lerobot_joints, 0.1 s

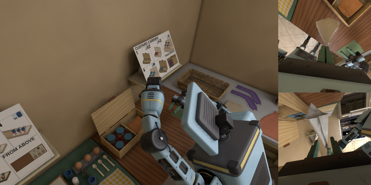R joints 79 48 -31 111 -54 60 -47, 483 -119 239, 0 99 -15, -100 0 -1, 37. L joints 161 13 -98 67 135 -107 86, 486 54 368, -15 -8 -99, 46 -89 0, 2. Torso joints 336. Base. Camera 82 678 1141, 51 -57 -65, -74 -67 0
{"right_j1.pos": 78.6, "right_j2.pos": 47.6, "right_j3.pos": -30.8, "right_j4.pos": 110.8, "right_j5.pos": -53.7, "right_j6.pos": 59.9, "right_j7.pos": -47.4, "right_grip.pos": 34, "left_j1.pos": 161.2, "left_j2.pos": 13.1, "left_j3.pos": -98.1, "left_j4.pos": 67.2, "left_j5.pos": 135.2, "left_j6.pos": -106.5, "left_j7.pos": 86.3, "left_grip.pos": 2, "t1.pos": 336.1, "forward.pos": 0.0, "left.pos": 0.0, "turn_left.pos": 0.0}

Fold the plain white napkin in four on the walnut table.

{"right_j1.pos": 78.7, "right_j2.pos": 47.6, "right_j3.pos": -30.8, "right_j4.pos": 110.8, "right_j5.pos": -53.7, "right_j6.pos": 60.0, "right_j7.pos": -47.4, "right_grip.pos": 34, "left_j1.pos": 161.5, "left_j2.pos": 13.8, "left_j3.pos": -98.1, "left_j4.pos": 68.3, "left_j5.pos": 135.5, "left_j6.pos": -105.0, "left_j7.pos": 93.9, "left_grip.pos": 5, "t1.pos": 335.7, "forward.pos": -0.2, "left.pos": -0.1, "turn_left.pos": 0.0}
